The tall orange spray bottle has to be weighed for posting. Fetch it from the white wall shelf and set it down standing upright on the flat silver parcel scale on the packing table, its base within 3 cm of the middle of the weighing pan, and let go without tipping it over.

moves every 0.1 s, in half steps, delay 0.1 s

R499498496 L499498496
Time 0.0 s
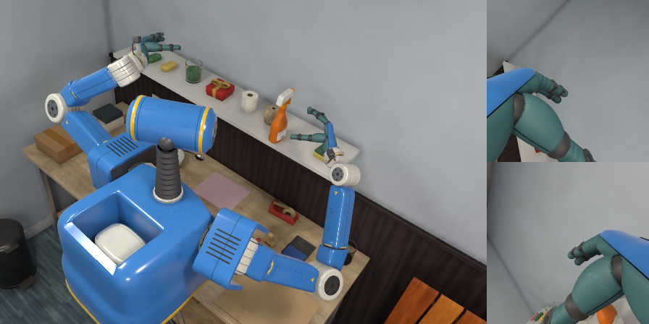C542 R574705528415503553549465580096t515488623i521606624m504606625e591775429 L461667573583498556555488418096t515512623i521394624m504394625e379720546

R499500496 L499500496
R499508496e500512502 L499508496e500510500
R499520496e500524502 L499520496e500522500
R499532496e500536502 L499532496e500534500
R500540498e500542500 L499540496e500542500
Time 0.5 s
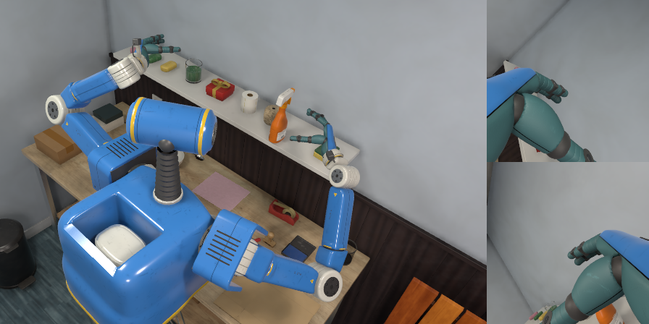C542 R573707528415503553549465580096t515488623i521606624m504606625e590777429 L461669573583498556555487418096t515512623i521394624m504394625e379722546

R500552498e496550499 L499550496e500552500
R499550496e496550499 L499550496e500552500
R499548496e496550501 L499548496e500550500
R499544496e500546500 L499544496e500546500
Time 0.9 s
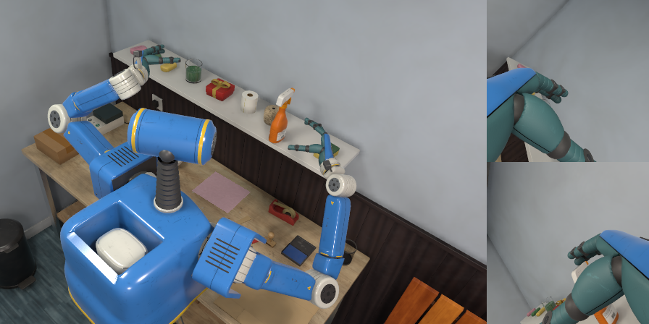C542 R574717528415503553549465580096t515488623i521606624m504606625e590786429 L461679573583498556555487418096t515512623i521394624m504394625e379732546

R499544496e500546500 L499542496e500546500
R499542496e500544500 L499542496e500544500
R499540496e500544502 L499540496e500544500
R499540496e500544502 L499540496e500544500
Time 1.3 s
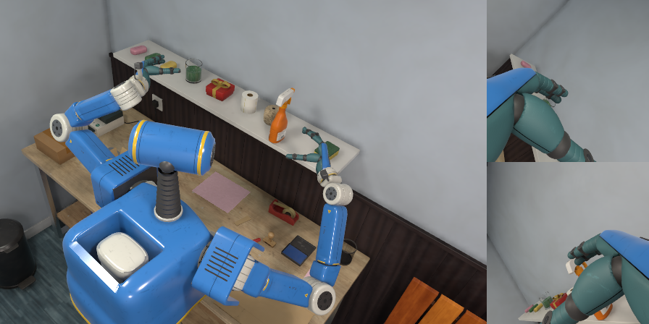C542 R574726528416503553549465580096t515488623i521606624m504606625e590796428 L461688573583498556555487417096t515512623i521394624m504394625e379741546

R499542496e500544502 L499542496e500544500
R499540496e500544502 L499540496e500542500
R499540496e500542502 L499540496e500542500
R499538496e500542502 L499540496e500542500
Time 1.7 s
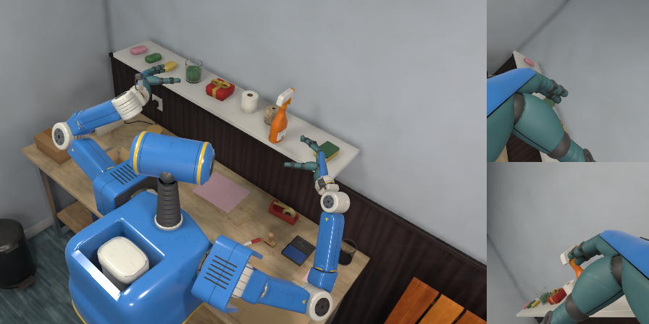C542 R574735528415503553549465580096t515488623i521606624m504606625e590805428 L461697573583498556555487418096t515512623i521394624m504394625e379750546

R500540498e500542502 L499540496e500542500
R500540498e500544502 L499540496e500542500
R500540498e500544502 L499540496e500542500
R499540496e500544500 L499540496e500542500
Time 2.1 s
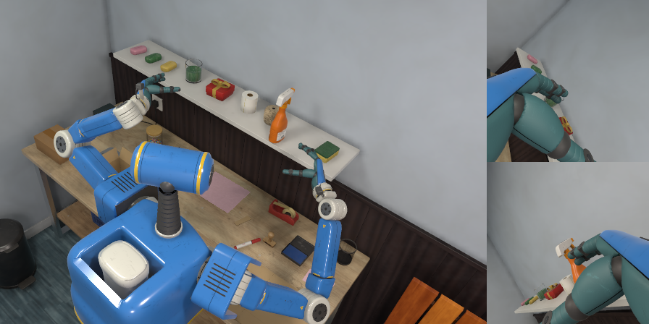C542 R574744528415503553549465580096t515488623i521606624m504606625e590813429 L461706573583498556555487418096t515512623i521394624m504394625e379759546

R499540496e500542500 L499540496e500542500
R499536496e502540500 L499536496e500540500
R499528496e505534503 L499528496e502532498
R499514496e505522505 L499514496
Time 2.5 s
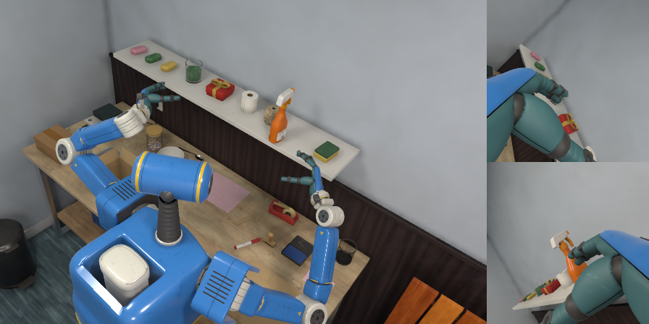C542 R574752528416503553549465580096t515488623i521606624m504606625e590822429 L461715573583498556555487418096t515512623i521394624m504394625e379768546

Re503510504
hold
hold
hold
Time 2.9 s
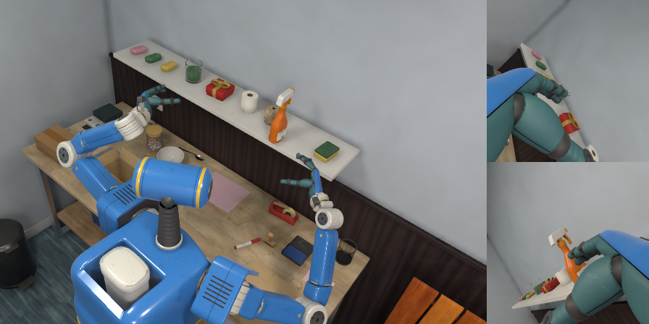C542 R574754528415503553549465580096t515488623i521606624m504606625e591825429 L461717573583498556555487418096t515512623i521394624m504394625e379770545

hold
R500500498
B499495492
B497486476
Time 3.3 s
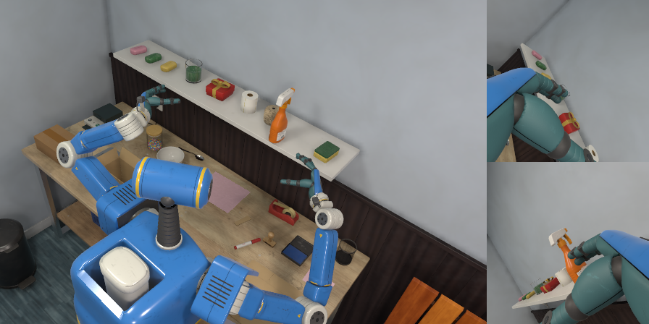C542 R574755528416503553549465580096t515488623i521606624m504606625e591825429 L461717573583498556555487417096t515512623i521394624m504394625e379770546

B494475459
B491467447
B490463441
B491465443
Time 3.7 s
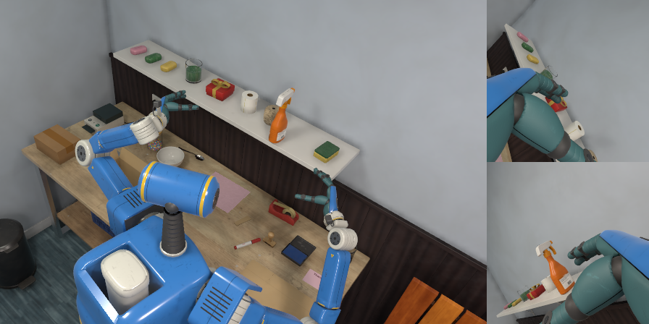C542 R589754505423504564559465573096t515488623i521606624m504606625e594825407 L484717564590498544544487411096t515512623i521394624m504394625e396769546

B493471451
B495481467
B498492485
B500494486
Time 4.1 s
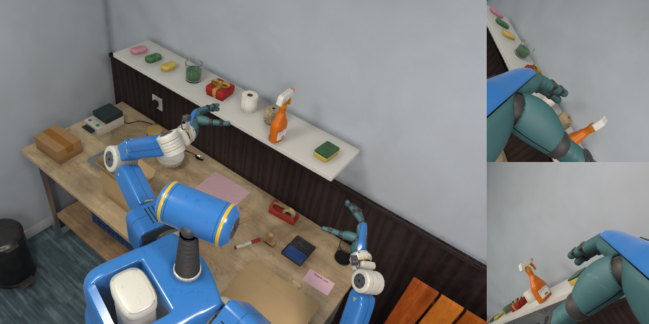C542 R606755475432502573568465564096t515488623i521606624m504606625e595825379 L509715546594499533533489406096t515512623i521394624m504394625e419770544

B500485472
B499473455
B499465444
B499463441
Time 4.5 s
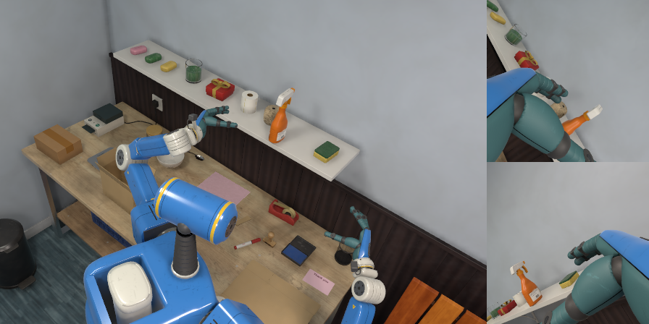C542 R609754465439505579573465559096t515488623i521606624m504606625e594825365 L519718546597498524523486404096t515512623i521394624m504394625e432770544

B499466446
B499475458
B500487475
hold
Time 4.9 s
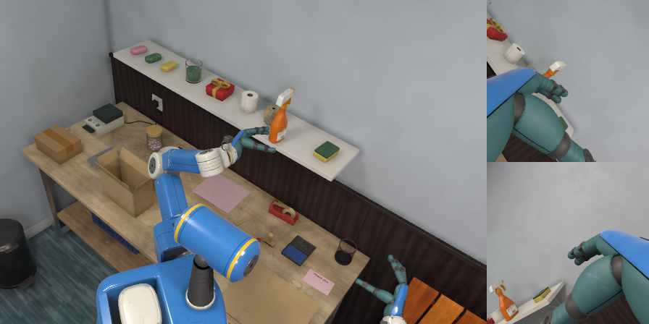C542 R626755424451502587581465546096t515488623i521606624m504606625e591825335 L548715516600499510510489401096t515512623i521394624m504394625e458769537

hold
hold
hold
hold
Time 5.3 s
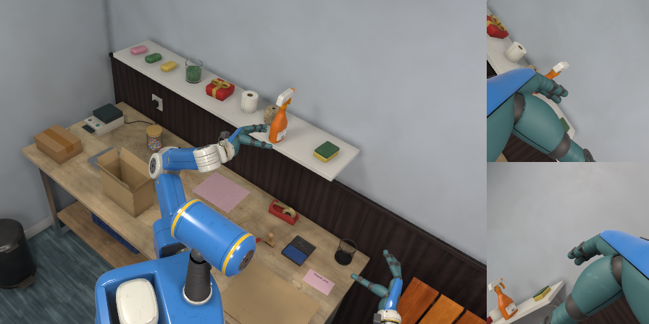C542 R622754431451504587581465547096t515488623i521606624m504606625e591824334 L545717524600498509509486401096t515512623i521394624m504394625e461772538

hold
hold
hold
hold
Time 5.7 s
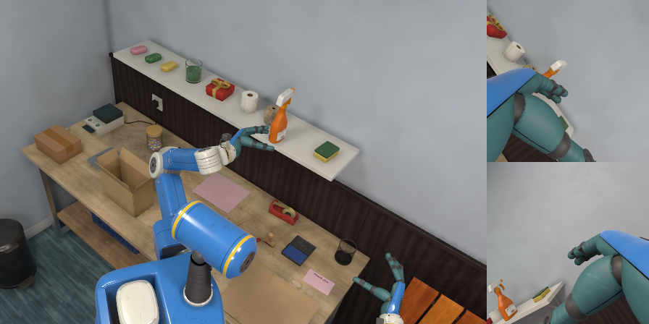C542 R624755427452503587581465546096t515488623i521606624m504606625e590825333 L546716520600499509509488401096t515512623i521394624m504394625e461770537

hold
hold
L503494520500496503500t500496501i500505501m500505500
L512488539499490506500
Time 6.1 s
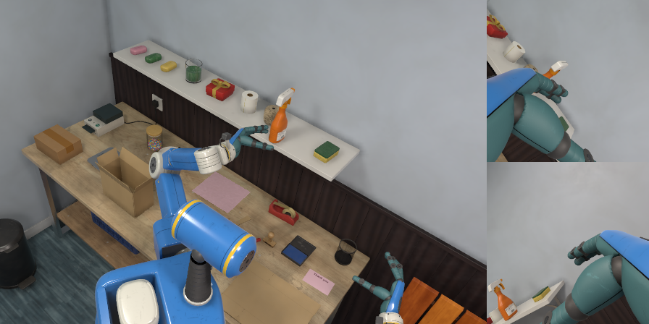C542 R623755429451503587581465546096t515488623i521606624m504606625e591825333 L546717522600499509509487401096t515512623i521395624m504394625e461770537

L524486567499482511500i500506501m500505500
L530488588498478514500t500497501i500501500m500501500
L533496601497474515500t500491502i500505501m500502500
L532506607495472516500t500497500i500499500m500501500
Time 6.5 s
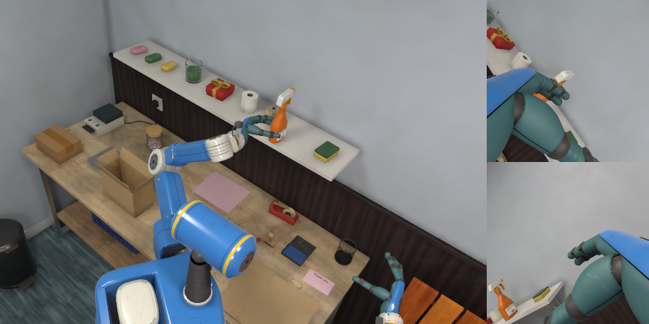C542 R623755428452503587581465546096t515488623i521606624m504606625e591825333 L551715537597507521522487403092t515507624i521401626m504399625e461766536

L528516605496470518500t500493501i500505501m500503500
L523526601496468518500t500487501i500509501m500505500
L517540596498468520500t500503499i500499499m500501500
L509552589498466520500t500506499i500496499
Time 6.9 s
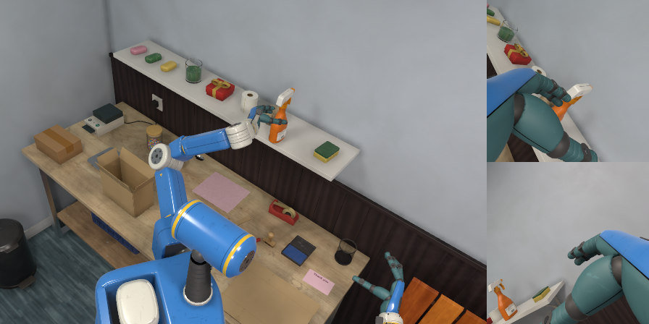C542 R623755428452503587581465546096t515488623i521606624m504606625e591825333 L557720560589520540543488411075t515496626i521408627m504403625e462760535

L499562577496466521500
L488568563496464521500
L476572547496466521500
L467570533495468519500
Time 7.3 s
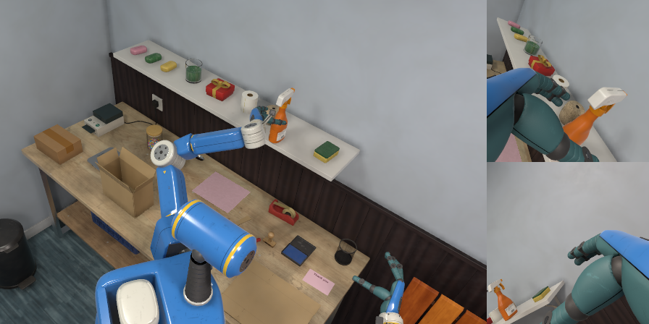C542 R623755428452503587581465546096t515488623i521606624m504606625e591825333 L556734576573534559564494424088t515505625i521402626m504402625e464756534

L468558517495474516500
L472540506497480512500
L482520499
hold
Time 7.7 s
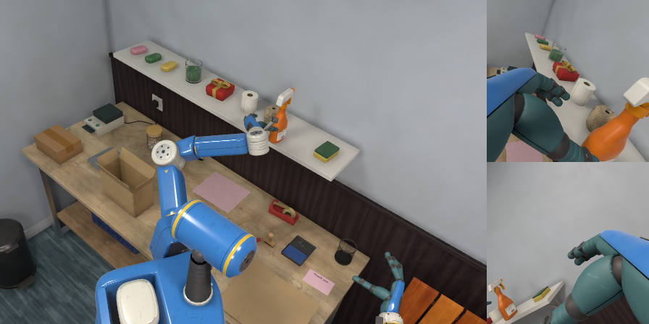C542 R623755428452503587581465546096t515488623i521606624m504606625e591825333 L550745580559542569576500435088t515505625i521402626m504401625e465756534

L498498497
hold
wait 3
L498494494
L497492492
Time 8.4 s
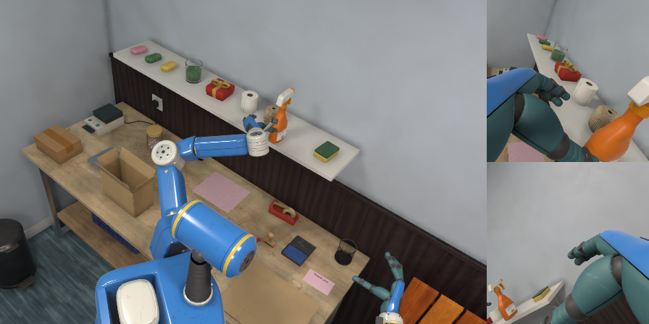C542 R623755428452503587581465546096t515488623i521606624m504606625e591825333 L550746580558542569576500436088t515505625i521402626m504401625e464756534

hold
hold
hold
L510508513t500496500i500504500m500505500
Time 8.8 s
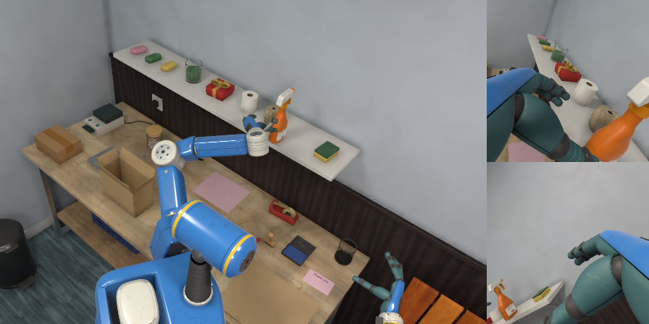C542 R623755428451503587581465546096t515488623i521606624m504606625e591825333 L549745579558542569576500436088t515505625i521402626m504401625e464756534

L523520530500502500500
L541534549i500504500m500505500
L554540562500504500500t500497500i500504500m500505500
L558542564t500497500i500504500m500505500
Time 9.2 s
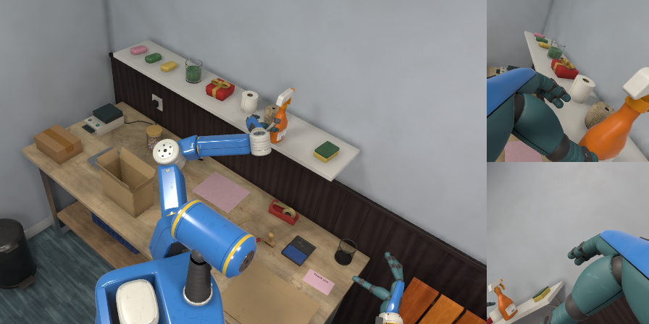C542 R623755428452503587581465546096t515488623i521606624m504606625e591825333 L554749585559542569576500435079t515501625i521406626m504406625e466753533

L551536556i500504500m500505500e547458486
L538526542t500497500i500504500m500505500
L526516528i500504500m500505500
L513504513t500497500i500504500m500505500
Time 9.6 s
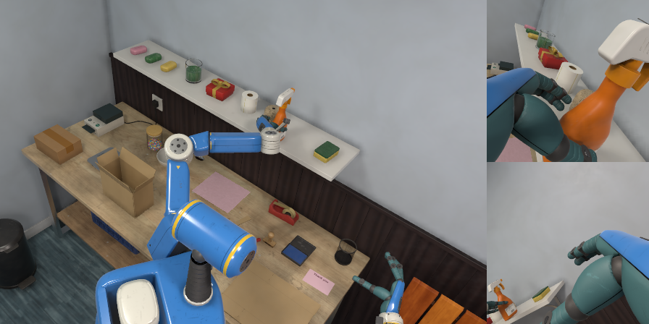C542 R623755428452503587581465546096t515488623i521606624m504606625e591825333 L564758597560543568575500434071t515498625i521411626m504412625e474745531

Li500504500m500505500
Lt500497500i500504500m500505500
Li500504500m500505500
Lt500497500i500504500m500505500
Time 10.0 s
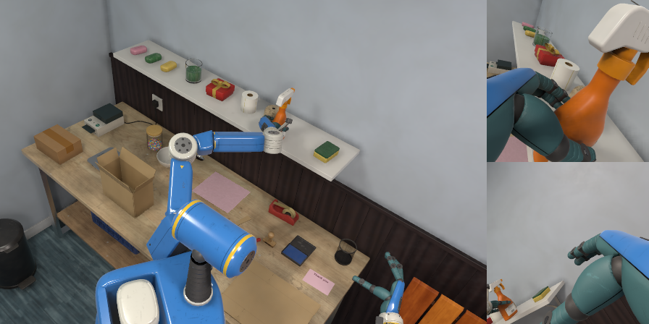C542 R623755428452503587581465546096t515488623i521606624m504606625e591825333 L566759599560542568575500434062t515495625i521416626m504418625e477744530

Lt500497500i500505500m500505500
Li500505500m500505500
Lt500497500i500505500m500505500
Lt500497500i500505500m499500500
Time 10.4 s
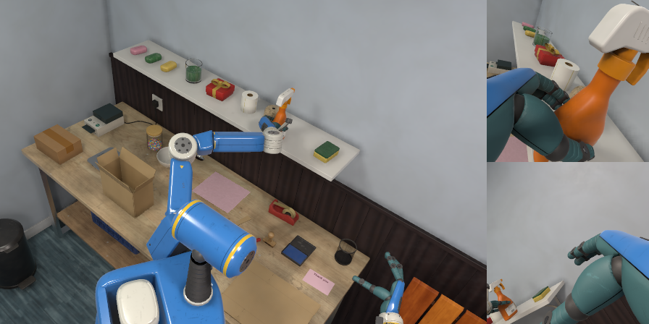C542 R623755428452503587581465546096t515488623i521606624m504606625e591825333 L566759599560542568575500434054t515492625i521422626m504424625e477744530

Lt500496500i500505500m500499500
Lt500496500i500506500
Lt500500499i500501500
Lt500491499i500507499m500504499
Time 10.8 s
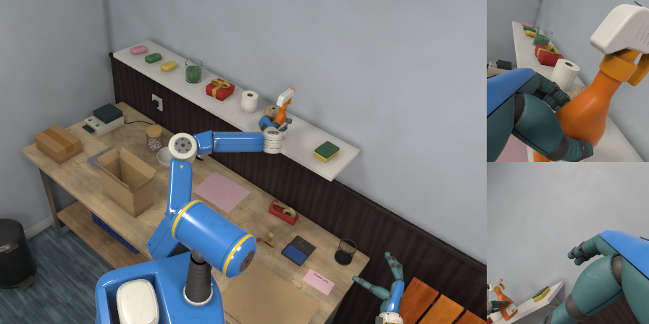C542 R623755428452503587581465546096t515488623i521606624m504606625e591825333 L566759599560542568575500434048t515489625i521426626m504424626e477744530

Lt501481497i500513497m500507498
Lt502473495i500518495m500510497
Lm500508498
L498496497t502472495i499520495m500510498
hold
